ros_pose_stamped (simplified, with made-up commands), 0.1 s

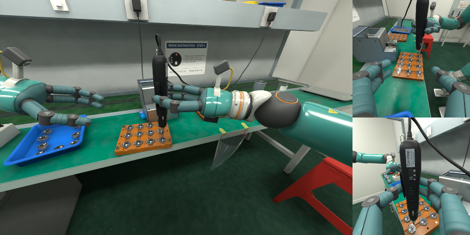R 437 -81 140, 53 85 4, 85 -53 -6, 29, tips 0 -24 145, 12 22 147, -12 21 146. L 475 85 113, -4 -91 -42, -100 4 1, 84, tips 0 51 145, 12 -49 146, -12 -50 146. Base. Head -18 31. Camera 179 -28 241, 81 -27 -52, -31 -95 0
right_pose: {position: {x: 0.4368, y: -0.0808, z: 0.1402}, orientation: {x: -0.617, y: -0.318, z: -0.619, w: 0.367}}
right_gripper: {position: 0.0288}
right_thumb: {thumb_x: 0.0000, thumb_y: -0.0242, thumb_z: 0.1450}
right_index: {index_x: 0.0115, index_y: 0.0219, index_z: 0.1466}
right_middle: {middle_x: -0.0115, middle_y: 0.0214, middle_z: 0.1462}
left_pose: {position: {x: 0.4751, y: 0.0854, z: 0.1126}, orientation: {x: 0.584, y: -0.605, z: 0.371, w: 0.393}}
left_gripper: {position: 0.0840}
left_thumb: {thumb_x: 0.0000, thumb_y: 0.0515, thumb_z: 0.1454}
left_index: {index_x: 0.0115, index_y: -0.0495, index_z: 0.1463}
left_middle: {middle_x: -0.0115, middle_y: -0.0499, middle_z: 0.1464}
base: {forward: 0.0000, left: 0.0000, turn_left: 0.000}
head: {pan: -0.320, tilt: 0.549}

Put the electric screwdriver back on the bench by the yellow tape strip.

right_pose: {position: {x: 0.4366, y: -0.0809, z: 0.1377}, orientation: {x: -0.618, y: -0.319, z: -0.618, w: 0.367}}
right_gripper: {position: 0.0138}
right_thumb: {thumb_x: 0.0000, thumb_y: 0.0013, thumb_z: 0.1346}
right_index: {index_x: 0.0115, index_y: 0.0015, index_z: 0.1390}
right_middle: {middle_x: -0.0115, middle_y: 0.0011, middle_z: 0.1386}
left_pose: {position: {x: 0.4755, y: 0.0853, z: 0.1125}, orientation: {x: 0.584, y: -0.605, z: 0.371, w: 0.393}}
left_gripper: {position: 0.0837}
left_thumb: {thumb_x: 0.0000, thumb_y: 0.0513, thumb_z: 0.1448}
left_index: {index_x: 0.0115, index_y: -0.0494, index_z: 0.1465}
left_middle: {middle_x: -0.0115, middle_y: -0.0498, middle_z: 0.1464}
head: {pan: -0.317, tilt: 0.549}
